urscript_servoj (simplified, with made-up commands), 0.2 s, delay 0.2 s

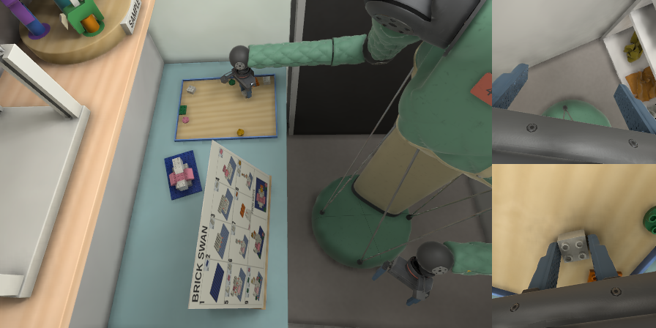R joints -38 5 60 106 35 -89 -40, 29 -741 25, 0 0 -100, -24 -97 0, 36. L joints -17 36 -46 121 -16 -66 61, 361 144 -11, 50 0 -86, 0 -100 0, 110. Torso joints 916. Base. Camera 595 -147 1049, -26 -33 -91, -62 77 -11
right: servoj([-0.6681, 0.0941, 1.0526, 1.8441, 0.6117, -1.5477, -0.6956])
right: rq_move(172)
left: servoj([-0.2965, 0.6274, -0.8053, 2.1129, -0.2772, -1.1578, 1.0664])
left: rq_move(0)
set_torso([0.916])
set_base([0.000, 0.000, 0.0000])

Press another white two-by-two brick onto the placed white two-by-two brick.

right: servoj([-0.6728, 0.0962, 1.0573, 1.8569, 0.6180, -1.5593, -0.6908])
right: rq_move(255)
set_base([0.000, 0.000, 0.0004])
